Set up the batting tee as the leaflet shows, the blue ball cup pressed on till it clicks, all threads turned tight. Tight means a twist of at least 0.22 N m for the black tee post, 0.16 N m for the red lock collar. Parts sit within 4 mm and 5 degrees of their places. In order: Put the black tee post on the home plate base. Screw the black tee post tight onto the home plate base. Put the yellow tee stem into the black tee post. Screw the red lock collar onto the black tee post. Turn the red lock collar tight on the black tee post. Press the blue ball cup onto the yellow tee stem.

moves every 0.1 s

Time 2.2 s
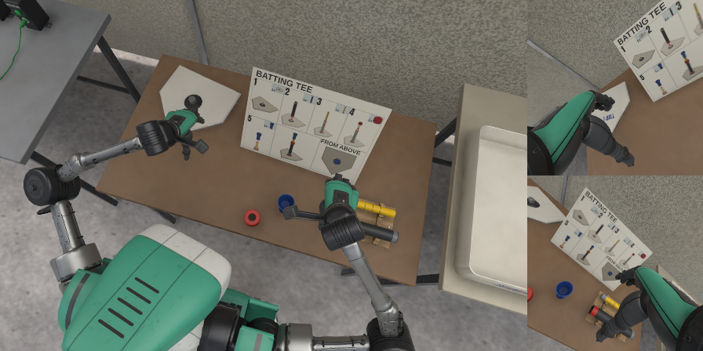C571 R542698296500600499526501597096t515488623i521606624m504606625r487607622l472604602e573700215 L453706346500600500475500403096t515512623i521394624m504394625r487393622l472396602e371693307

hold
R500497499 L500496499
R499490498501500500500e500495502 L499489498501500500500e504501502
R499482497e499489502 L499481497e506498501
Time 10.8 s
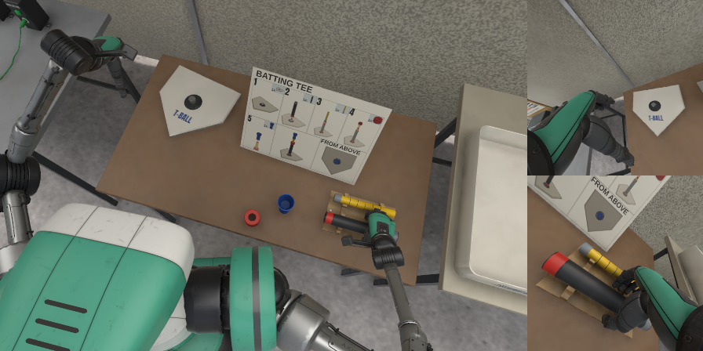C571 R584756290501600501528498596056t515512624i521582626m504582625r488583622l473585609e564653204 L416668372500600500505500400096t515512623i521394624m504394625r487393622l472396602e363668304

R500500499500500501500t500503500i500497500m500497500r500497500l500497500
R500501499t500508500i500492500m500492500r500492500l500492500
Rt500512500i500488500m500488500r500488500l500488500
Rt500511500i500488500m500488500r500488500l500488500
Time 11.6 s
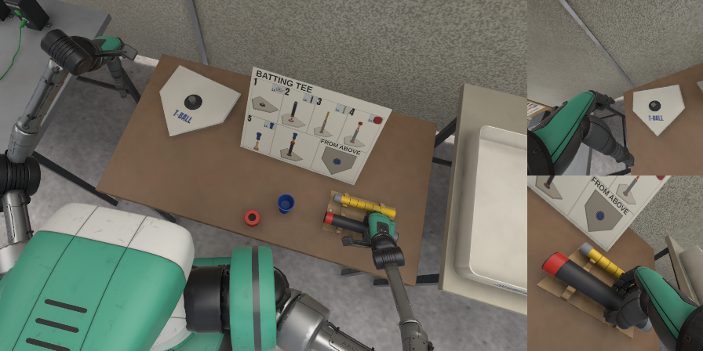C571 R584756289500600501528499596032t515522624i521569626m504570626r488569622l472568609e564652204 L416668372500600500505500400096t515512623i521394624m504394625r487393622l472396602e363669304

R500486500t504542483i499479493m500490496r500494498e497483505
R498472502500502501500t504539484i499479493r500494498e493465510
R484464504497508506500t503539484i500476492m501487496r500494498l500498500e490459512
R468462507493515513500t501531489i500479494m501489497r501495499e488464508
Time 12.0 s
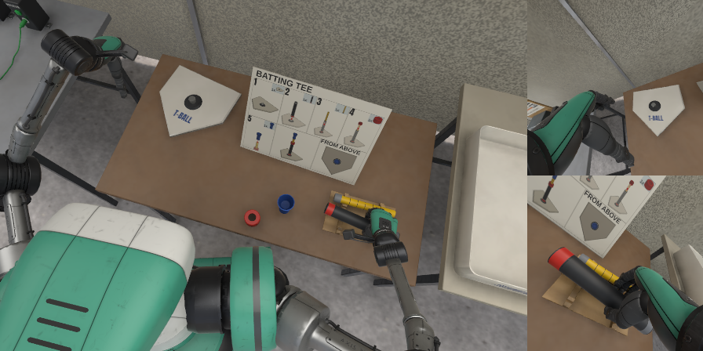C571 R580745290494600499536503593028t517525624i521569625m504569625r487568621l472567609e561641207 L416668372500600500505500400096t515512623i521394624m504394625r487393622l472396602e363669304

R458466509490519518500r501496499l500498500e491478504
R455473510488520520500t501535486i499478493m500489496l500498500e496493501
R454477512488521521500t501539483i499476491m500488495r500495499l500497500e503502504
R455479514488521522500e507505509
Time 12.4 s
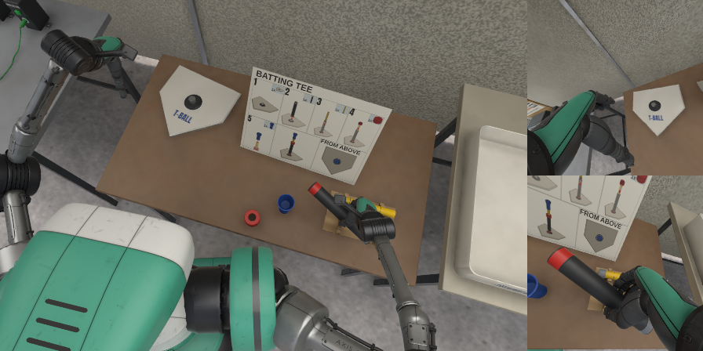C571 R560734295465593489557531576028t517525624i521569625m504568625r488568621l472565610e559636209 L416668372500600500505500400096t515512623i521394624m504394625r487393622l472396602e363669304

R455480516488520522500m501488496l501497499e511506514
R455483516487520522500i499476492e514510518
R456483518487519522500e514508523
R457485519487519523500
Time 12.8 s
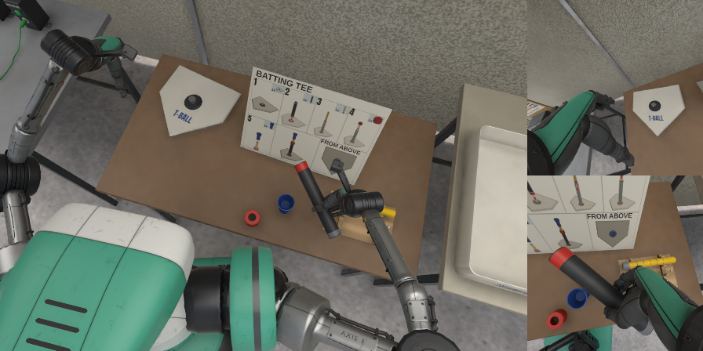C571 R541726302436575488561561551028t517525624i520569626m504568625r487568621l472565609e564638216 L416668372500600500505500400096t515512623i521394624m504394625r487393622l472396602e363669304

R457486521487519523500
R456487522487519523500t499537485r501495499l501499500
R457488523486518522500
R457489523486517522500
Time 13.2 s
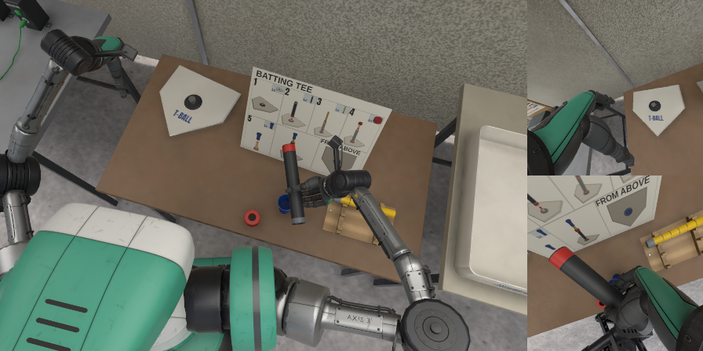C571 R522720311413549496548586520028t517525624i520569626m504568625r488568622l473565609e571645227 L416668372500600500505500400096t515512623i521394624m504394625r487393622l472396602e363669304

R458489524486517523500t498535486i500477492m500489496
R458490525486518523500t498534486l500499500
R458491527486517522500t498534487i500478493
R457492528486517522500
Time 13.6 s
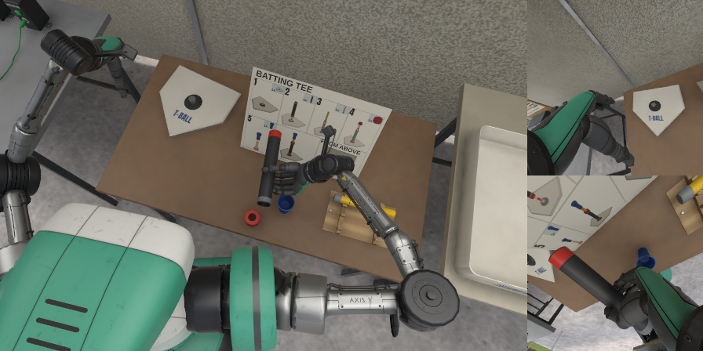C571 R504715323403520513519598492028t517525624i520569626m503568625r488568622l472565609e575657240 L416668372500600500505500400096t515512623i521394624m504394625r487393622l472396602e363669304

R458493530486517522500
R458494531485517522500
R458495532485516523500
R458495534485516522500t497533487
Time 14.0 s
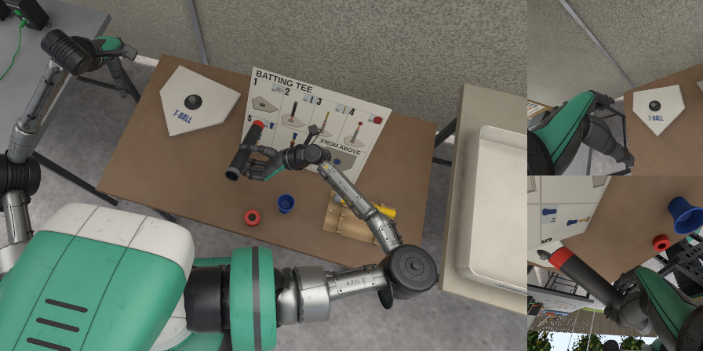C571 R486712337406494534483594470028t516525624i520569626m503568625r488568622l472565609e575672253 L416668372500600500505500400096t515512623i521394624m504394625r487393622l472396602e363669304

R459496536484517521500
R459496538483517521500t497534486l501498500
R459497539483516522500
R459498541483516521500t499537485i500477492e476533534
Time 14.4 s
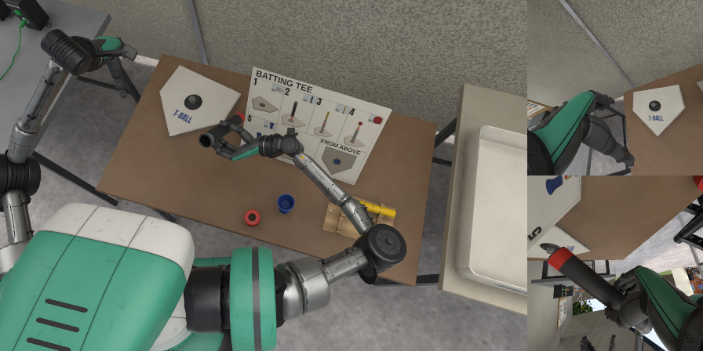C571 R471710352419480556452577458028t515525624i520568625m503568625r488568622l472566610e569689266 L416668372500600500505500400096t515512623i521394624m504394625r487393622l472396602e363669304

R460499544483517520500t499538484m501488496l501497499e472529534
R460500546482517520500i500477492e468527535
R461501548482516519500
R462503551481516518500l501498500
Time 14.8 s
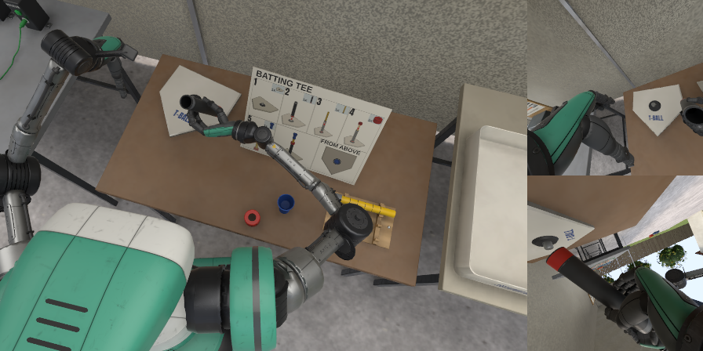C571 R454710375445478580421543457028t515525624i522568625m504568625r488568622l473566609e555701281 L416668372500600500505500400096t515512623i521394624m504394625r487393622l472396602e363669304

R464504553481516517500
R466506554481516516500
R470508553482515514500
R474511551483513512500
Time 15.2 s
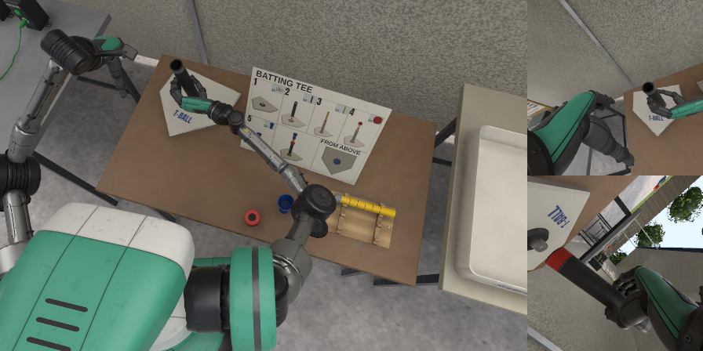C571 R441714399467492594406512468028t515525624i522568625m504568625r488569622l473566610e535706296 L416668372500600500505500400096t515512623i521394624m504394625r487393622l472396602e363669304

R481514541487510508500
R488514528491507505500
R495509514496504502500
hold
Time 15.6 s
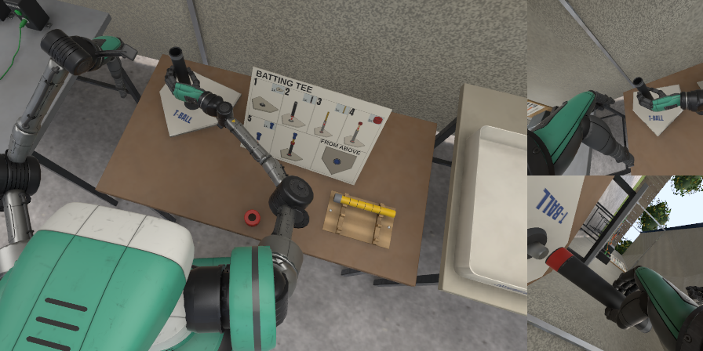C571 R436719409475501597403501475028t515525624i522568625m504568625r488569622l473566610e521707302 L416668372500600500505500400096t515512623i521394624m504394625r487393622l472396602e363669304

hold
hold
hold
hold
R500500500
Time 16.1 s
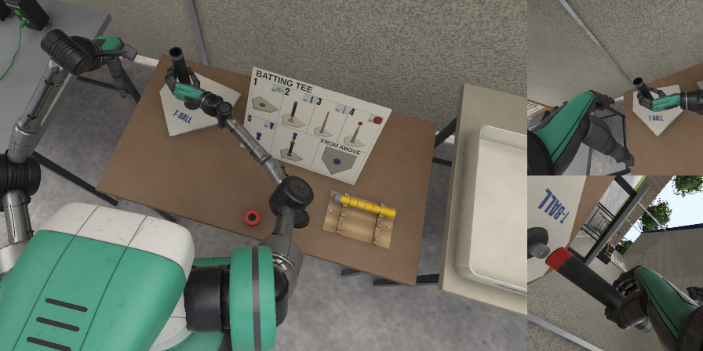C571 R436719409475501597403502475028t515525624i522568625m504568625r488569622l473566610e521707301 L416668372500600500505500400096t515512623i521394624m504394625r487393622l472396602e363669304

R500502501502500499500
R500505501503500499500
R501506501504500499500
R500505500503500499500
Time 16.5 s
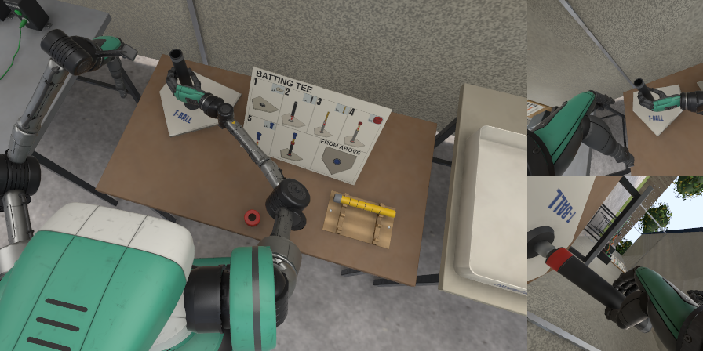C571 R437721410475497597403504475028t515525624i522568625m504568625r488569622l473566610e519709301 L416668372500600500505500400096t515512623i521394624m504394625r487393622l472396602e363669304

R500505500502500499500
R500504500
R500504500
R500504499
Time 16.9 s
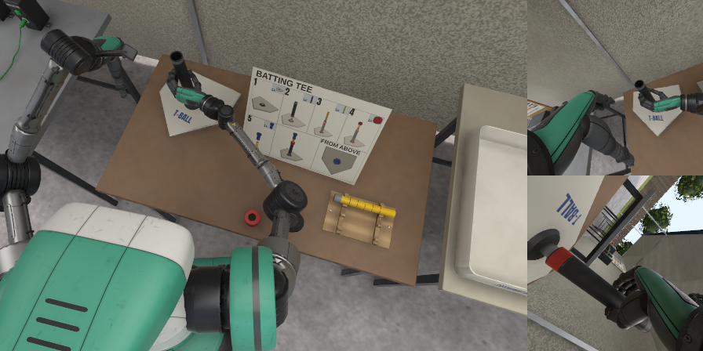C571 R436723410475496597403505475028t515525624i522568625m504568625r488569622l473566610e517711300 L416668372500600500505500400096t515512623i521394624m504394625r487393622l472396602e363669304

R500505499
R500505499
R500504500
R501499499t500536486i498479493m501489496l500497499
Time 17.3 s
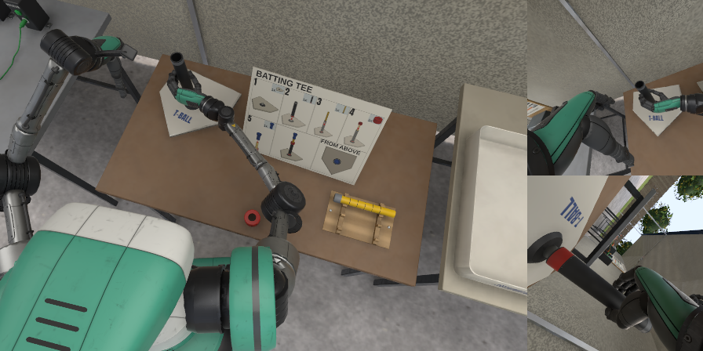C571 R436724410475495597403505476028t515525624i522568625m504568626r488569622l472566610e516712299 L416668372500600500505500400096t515512623i521394624m504394625r487393622l472396602e363669304

R501498499
hold
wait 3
R501498499t499523493i500487496m500493497r500496499l501499500
R501497499t500504500i500498500m500499500r500499500l500499500
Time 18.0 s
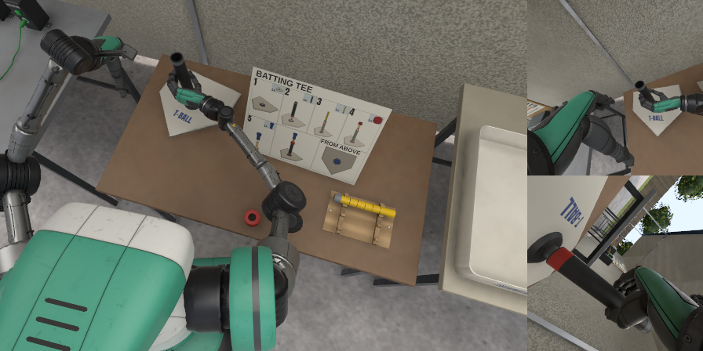C571 R436724410475496597403506476028t515525624i520568625m505568626r488569622l472566609e517712299 L416668372500600500505500400096t515512623i521394624m504394625r487393622l472396602e363669304

Rt500499500i500501500m500501500r500501500l500501500
Rt500499500i500501500m500501500r500502500l500502500
Rt499499500i500502500m500502500r500502500l500503500
Rt499498500i500502500m500502500r500503500l500503500
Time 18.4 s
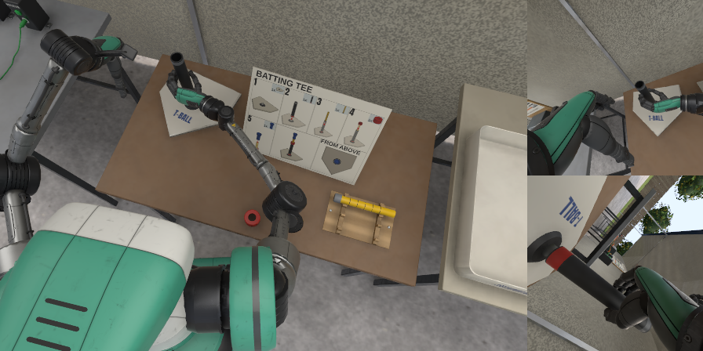C571 R436724410475496597403505476034t515522624i520571626m505571626r488571622l472568609e517711299 L416668372500600500505500400096t515512623i521394624m504394625r487393622l472396602e363669304

Rt499493499i500507499m500507499r500506500l500510500
R501499498t500489500i500513499m500512499r500511499l501512500
R508500490499501501500t500486500i500515500m500515500r500513500l501516500
R514501485498502501500i501509500m500510500r500511500l501510500
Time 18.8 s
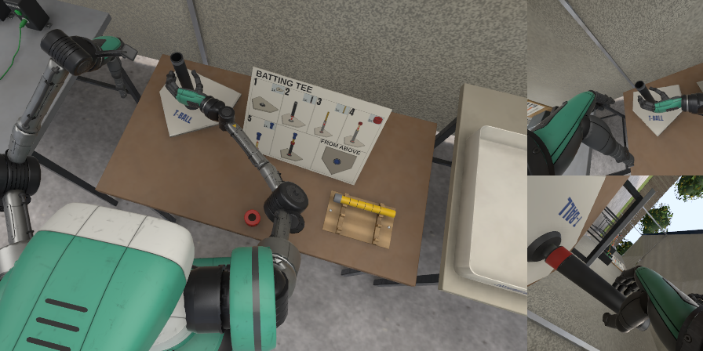C571 R437723409475496597403505476051t515514624i520581625m504580625r488579622l473579609e519712298 L416668372500600500505500400096t515512623i521394624m504394625r487393622l472396602e363669304

R514501503498502501500r500506500l500505500
R507499527498501502500l499502500
R495498541498502502500l499503500
R486499543498503501500m499498500l500501500
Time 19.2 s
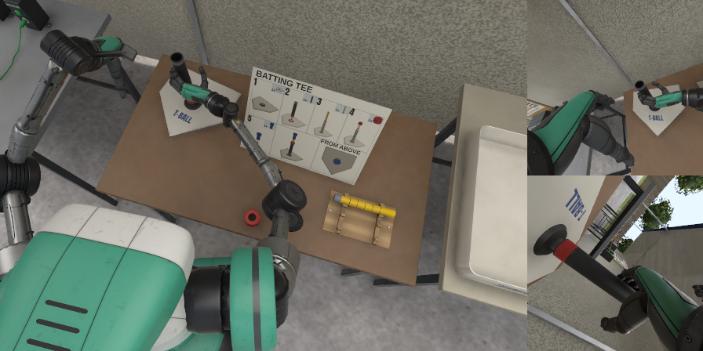C571 R440724415478498597403502478066t515506624i521588625m504588625r487588622l472592608e514709302 L416668372500600500505500400096t515512623i521394624m504394625r487393622l472396602e363669304

R477500531498503501500l500497501
R474501517497503502500l500498501
R476500497
R479499477l499500500
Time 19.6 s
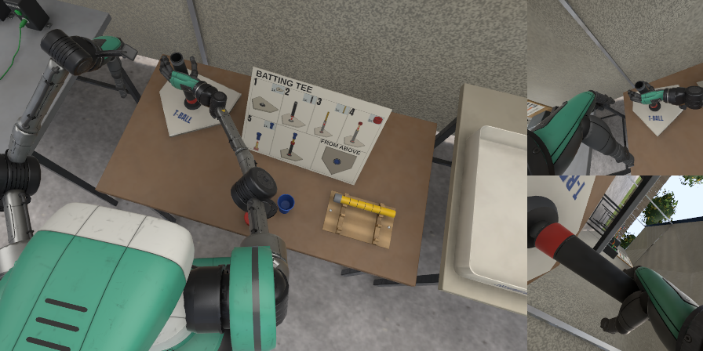C571 R432724423481500598402500481067t515505624i521587625m504587625r488588622l473590609e498703306 L417668372500600500504500400096t515512623i521394624m504394625r487393622l472396602e363669304

R488498461t501502500l500499500
R500498454
R514499458t500504501
R524499468t500505501l500501500
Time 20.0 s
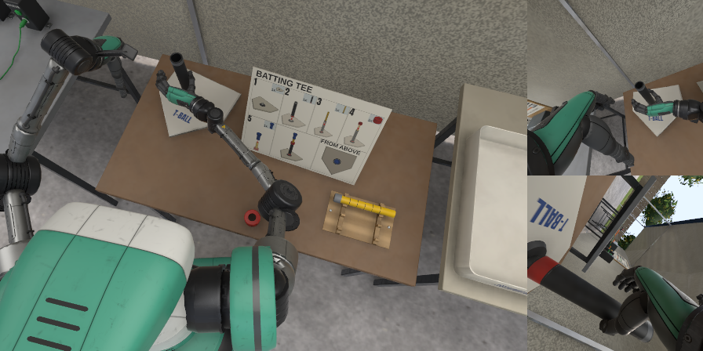C571 R432723407481501598402500481069t515503624i521587625m504587625r488588622l473589609e516712299 L416668372500600500505500400096t515512623i521394624m504394625r487393622l472396602e363669304

R527499488t500506501
R526500509t500502500
R515500529t500499500
R503500541
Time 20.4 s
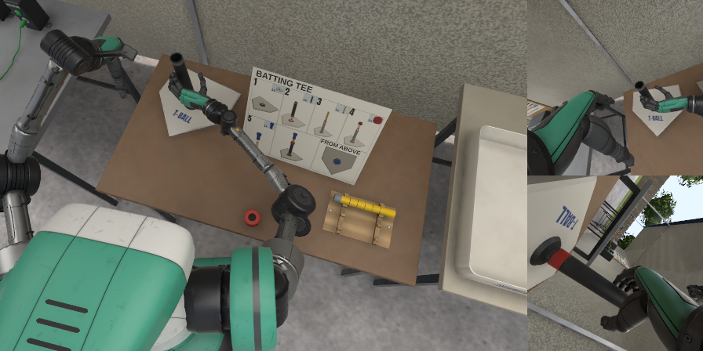C571 R441723409480500598402500480065t516508625i521588625m503589625r488588622l473590609e521712298 L416668372500600500505500400096t515512623i521394624m504394625r487393622l472396602e363669304

R492500543m501498500
R483500536
R477501523l500495501
R474501509l500495501
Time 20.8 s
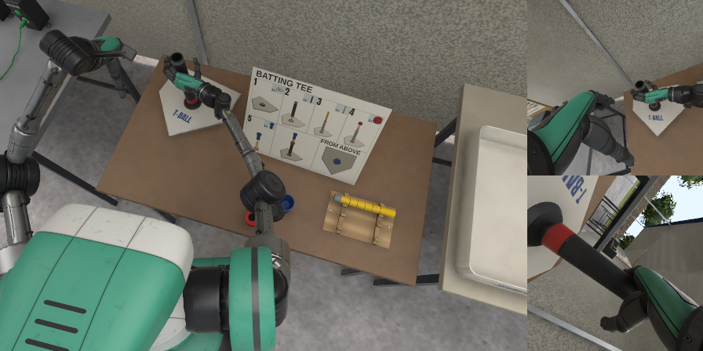C571 R434723423481500598402500481065t515507625i521587625m504587625r488588622l473591609e500704306 L416668372500600500505500400096t515512623i521394624m504394625r487393622l472396602e363669304

R478499491l499497501
R484499473l500501500
R491498461l500501500
R505498456
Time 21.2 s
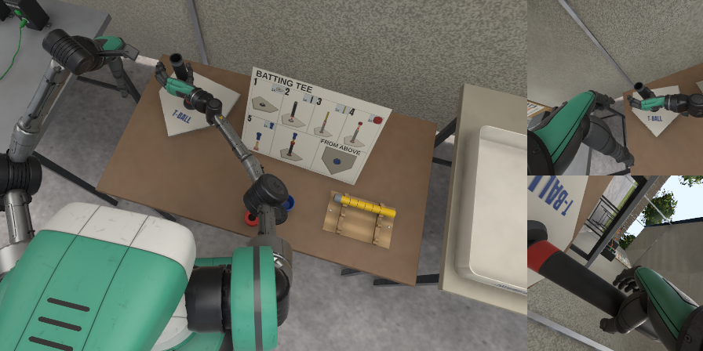C571 R429723417481500598402500481067t515504624i521587625m504587625r488588622l472589609e507709303 L417668372500600500504500400096t515512623i521394624m504394625r487393622l472396602e363669304

R516499459t499504500
R526500472t499505500
R528500491
R524500513t500501500
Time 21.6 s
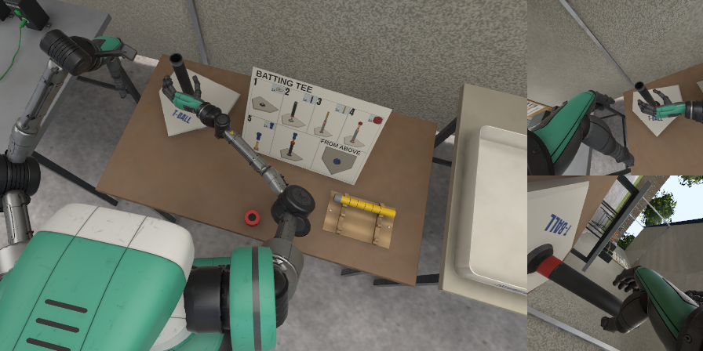C571 R438723404481501598402500481064t515508624i521587625m504587625r488588622l473589609e523712297 L416668372500600500505500400096t515512623i521394624m504394625r487393622l472396602e363669304

R514500531t500499500
R500499542
R491500545
R479500536m499499500
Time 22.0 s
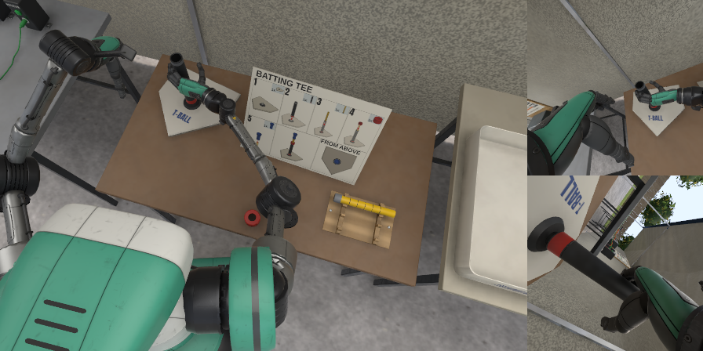C571 R439723416480500598402500480065t515507624i521588625m505587625r488588622l473593608e510708303 L416668372500600500505500400096t515512623i521394624m504394625r487393622l472396602e363669304

R474501520l500495502
R474501500l500496502
R480500482
R488499466l499500500
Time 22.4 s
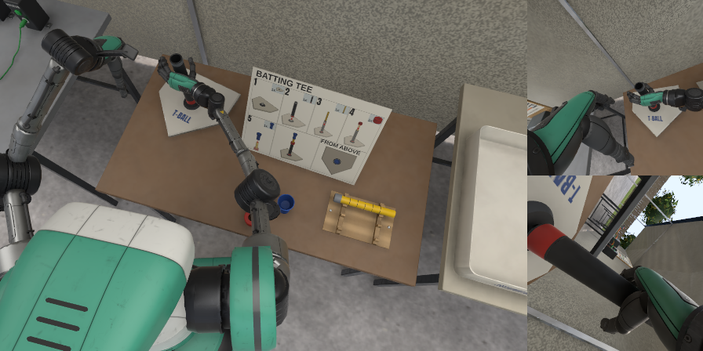C571 R430723421481500598402500481067t515505624i521587625m504587625r488588622l473588610e500705305 L417668372500600500504500400096t515512623i521394624m504394625r487393622l472396602e363669305

R497498458l500501500
R511499458t500503500
R517499463
R512500478t500506500
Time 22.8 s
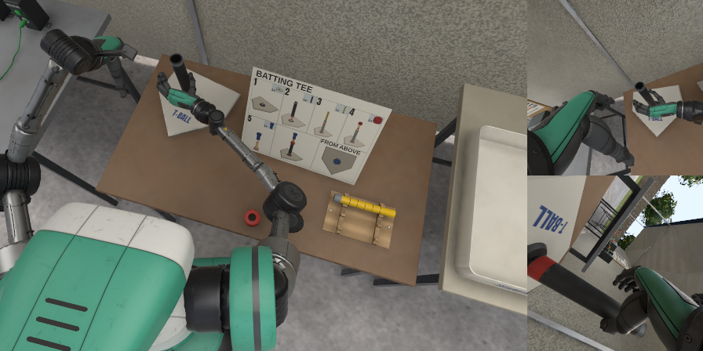C571 R433723405481501598402500481066t515506624i521587625m504587625r488588622l473589609e519712298 L416668372500600500505500400096t515512623i521394624m504394625r487393622l472396602e363669304

Rt500502500
R500500499
Rt500499500
R504500500
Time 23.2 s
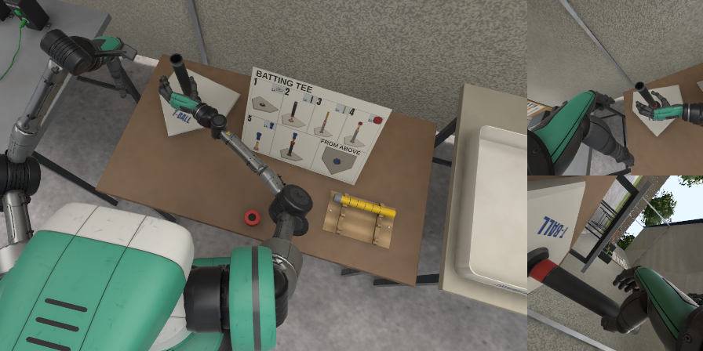C571 R434723403481501598402500481064t515508624i521587625m504587625r488588622l473589609e521713297 L416668372500600500505500400096t515512623i521394624m504394625r487393622l472396602e363669304

R515499501
R523499507
R520499522
R508500536
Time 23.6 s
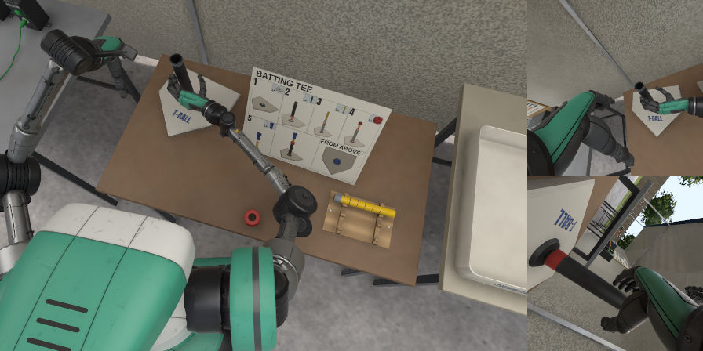C571 R441723407480501598402500480066t515507624i521588625m504588625r488588622l473589609e523712297 L417668372500600500505500400096t515512623i521394624m504394625r487393622l472396602e363669304

R495499543
R486499542m501497500r500497500
R477501529
R473502514
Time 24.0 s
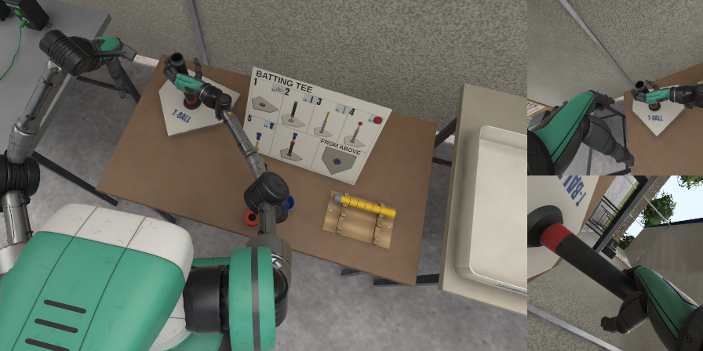C571 R436722421480499598402500480064t515507624i521587625m504587625r488587622l473592608e503705305 L416668372500600500505500400096t515512623i521394624m504394625r487393622l472396602e363669304

R476500493l499497501
R482498474l499500500
R493498459
R506499455
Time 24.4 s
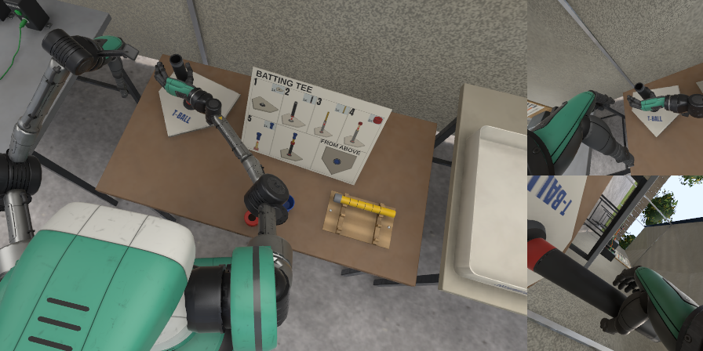C571 R429723415481500598402500481067t515505624i521587625m505587625r488587622l473587610e507709303 L417668372500600500504500400096t515512623i521394624m504394625r487393622l472396602e363669304

R517500459t500503501
R525500472
R528500493
R524500514
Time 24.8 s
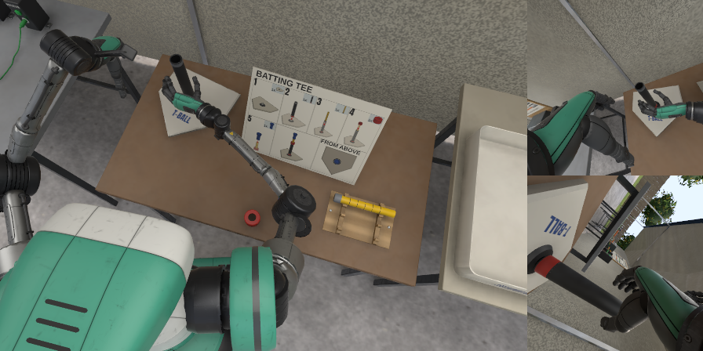C571 R438723403481501598402500481064t515507625i521587625m505587625r488587622l473587610e524712297 L416668372500600500505500400096t515512623i521394624m504394625r487393622l472396602e363669304

R513500532
R500500541t500499499
R490500544m499497500
R481500536l499501500
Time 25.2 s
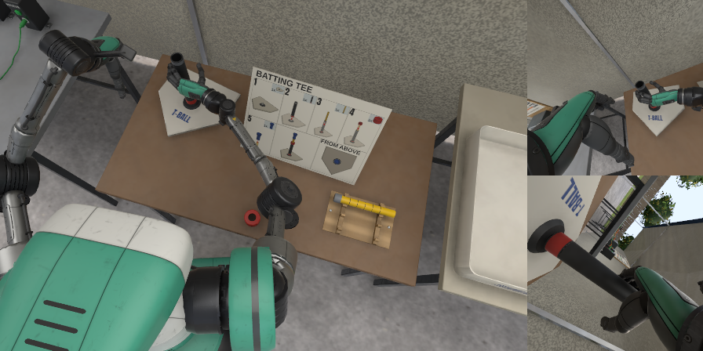C571 R438722418480500598402500480065t515507624i521587625m504587625r488588622l472592608e511708303 L416668372500600500505500400096t515512623i521394624m504394625r487393622l472396602e363669304

R475501519
R474500502l499499500
R480499482499500500500l500497501
R488499466
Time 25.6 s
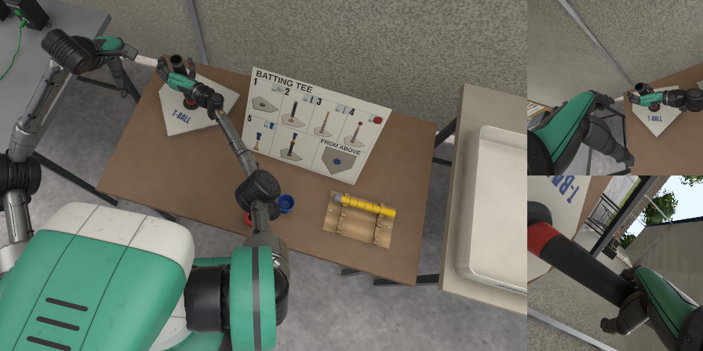C571 R430723420481500598402500481066t515505624i521587625m504586625r488587622l472590609e501706305 L417668372500600500504500400096t515512623i521394624m504394625r487393622l472396602e363669305

R501499457t500502501
R513499456t500503501
R523500467
R528500483t500505501
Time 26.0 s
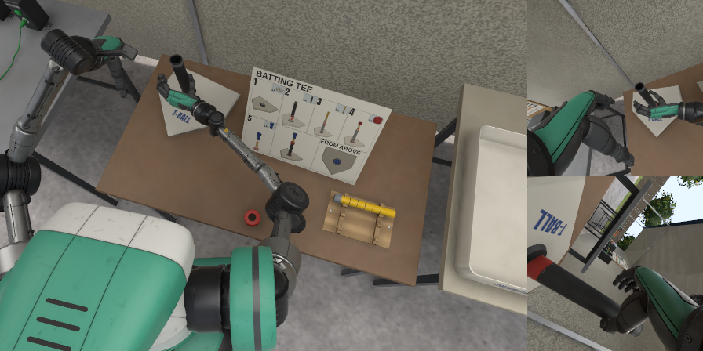C571 R433723404480501598402500480065t515506624i521587625m504586625r488587622l472589609e521712298 L416668372500600500505500400096t515512623i521394624m504394625r487393622l472396602e363669304

R527500506t500502500
R519500525t499500500
R505499539
R495500545
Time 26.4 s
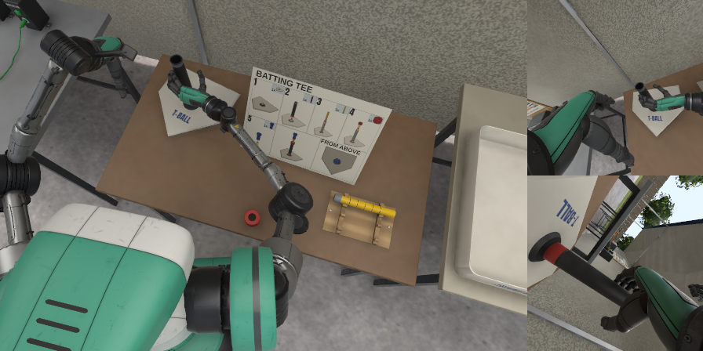C571 R440723409479500598402500479066t515508625i521589625m504589625r487589622l472589609e519710300 L416668372500600500505500400096t515512623i521394624m504394625r487393622l472396602e363669304

R484500541t500499500
R476501528
R473501508l501495501
R477500490
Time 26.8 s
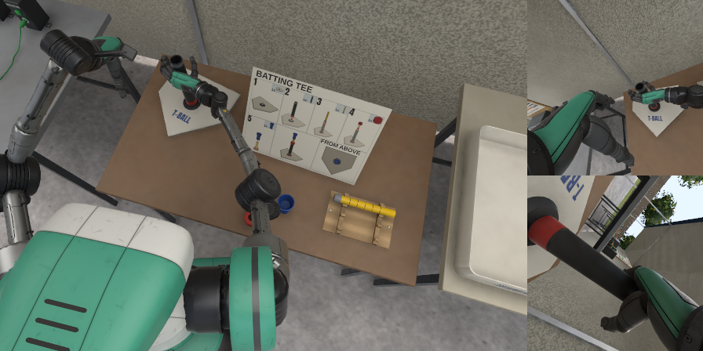C571 R431723423480500598402500480065t515507625i521587625m504586625r488587622l472589609e499704306 L416668372500600500505500400096t515512623i521394624m504394625r487393622l472396602e363669304

R486500471l500499500
R494498459l500502500
R507499457l500501500
R517499460t500504500l500501500
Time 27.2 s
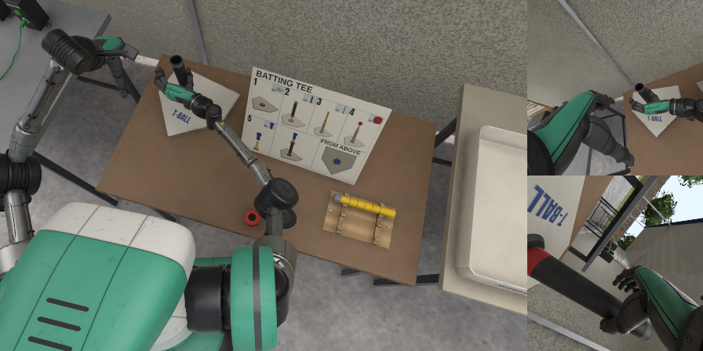C571 R429723411481501598402500481068t515503624i521587625m504586625r488587622l473589609e514711301 L417668372500600500504500400096t515512623i521394624m504394625r487393622l472396602e363669304

R515500473t500505500
hold
Rt500501500
Rt500499500
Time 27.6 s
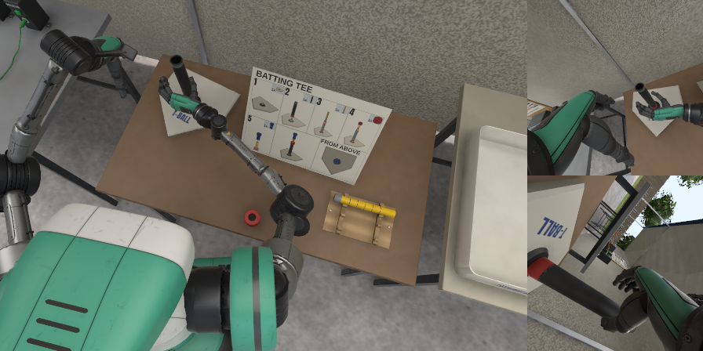C571 R434723402480501598402500480064t515508624i521587625m504586625r488587622l473590609e522712297 L416668372500600500505500400096t515512623i521394624m504394625r487393622l472396602e363669304

R501500500t500499500
R512499501
R523499505
R522499519
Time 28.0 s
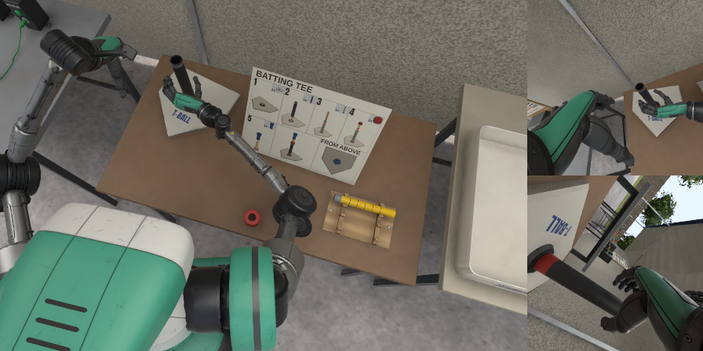C571 R438723403481501598402500481065t515507624i521587625m504586625r488587622l473590609e524712297 L416668372500600500505500400096t515512623i521394624m504394625r487393622l472396602e363669304

R512499534
R498499541
R490500545
R479501533
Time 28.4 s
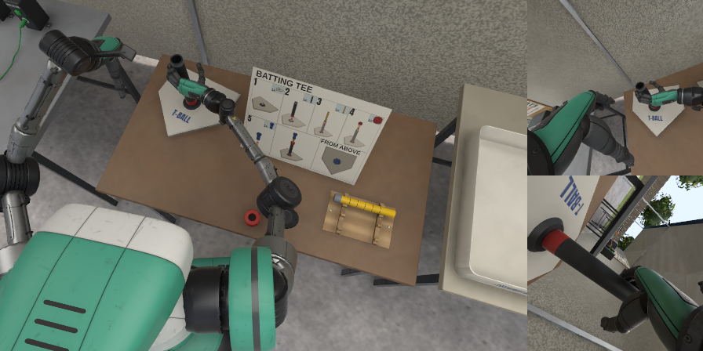C571 R439722416479500598402500479065t515507624i521588625m504587625r487588622l473593608e510708303 L416668372500600500505500400096t515512623i521394624m504394625r487393622l472396602e363669304

R472501519l500495502
R474500499
R478499480
R489499463l499500500
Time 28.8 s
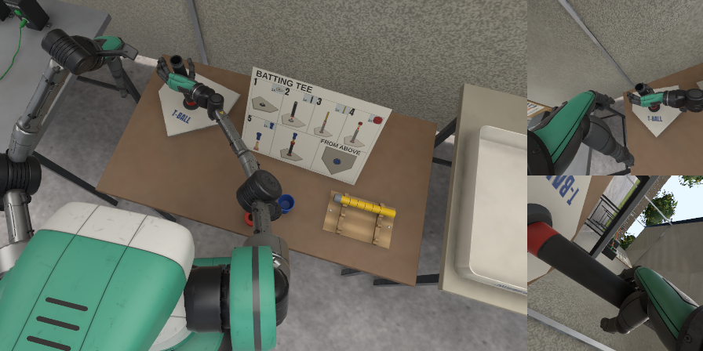C571 R429723420481500598402500481066t515505624i521587625m504586625r488587622l473589609e501706305 L417668372500600500504500400096t515512623i521394624m504394625r487393622l472396602e363669305

R501498455t500502500l500501500
R513499457
R524500467t500504500
R528500487t500505500
